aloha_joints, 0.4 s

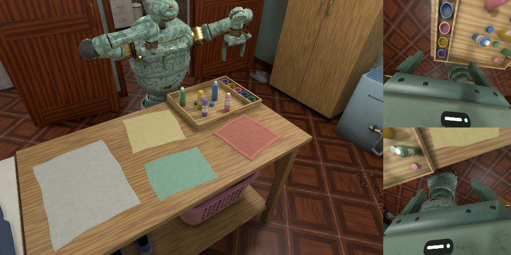R joints 134 43 -81 127 -100 123 -135, 382 -155 210, 0 0 -100, 0 -100 0, 110. L joints 150 57 -105 109 164 -128 98, 467 285 232, 0 0 -100, 0 -100 0, 110. Torso joints 166. Base. Camera 1510 -520 795, -68 36 -64, 46 89 0
[2.610, 1.000, -1.835, 1.905, 2.860, -2.238, 1.708, 1.00, 2.346, 0.756, -1.419, 2.210, -1.748, 2.148, -2.359, 1.00, 0.166, 0.000, 0.000, 0.000]

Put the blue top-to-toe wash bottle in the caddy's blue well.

[2.611, 1.003, -1.835, 1.906, 2.860, -2.239, 1.707, 1.00, 2.347, 0.753, -1.418, 2.210, -1.748, 2.148, -2.356, 1.00, 0.166, 0.036, -0.042, 0.043]
